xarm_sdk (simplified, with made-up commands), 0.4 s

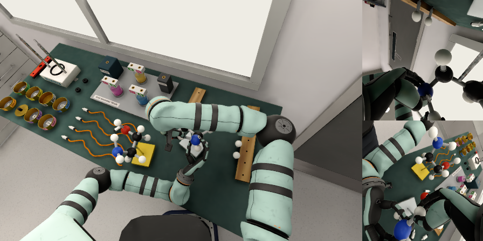R 418 -81 220, -3 -57 -82, 37 76 -54, 17, tips 13 28 103, 19 57 107, 4 58 106. L 405 -123 184, 85 11 52, -1 98 -20, 27, tips 13 -28 102, 16 -68 106, 2 -68 106. Base. Camera 148 -155 850, 46 10 -88, -2 -99 -13
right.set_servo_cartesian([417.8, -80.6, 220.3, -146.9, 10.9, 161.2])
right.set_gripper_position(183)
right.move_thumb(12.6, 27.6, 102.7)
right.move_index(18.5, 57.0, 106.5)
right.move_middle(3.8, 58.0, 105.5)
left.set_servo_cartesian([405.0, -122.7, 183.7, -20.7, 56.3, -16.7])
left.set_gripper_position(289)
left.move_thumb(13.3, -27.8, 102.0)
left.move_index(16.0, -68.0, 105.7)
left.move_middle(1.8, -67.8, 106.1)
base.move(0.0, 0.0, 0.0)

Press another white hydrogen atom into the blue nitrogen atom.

right.set_servo_cartesian([419.2, -83.4, 218.7, -148.0, 11.0, 159.9])
right.set_gripper_position(25)
right.move_thumb(15.8, 51.6, 91.7)
right.move_index(16.6, 30.0, 95.5)
right.move_middle(4.2, 43.7, 100.9)
left.set_servo_cartesian([406.2, -122.2, 185.4, -19.9, 56.1, -17.1])
left.set_gripper_position(131)
left.move_thumb(17.2, -55.4, 88.1)
left.move_index(17.0, -33.0, 93.9)
left.move_middle(4.0, -45.9, 99.3)
base.move(-0.2, -0.2, 0.0)
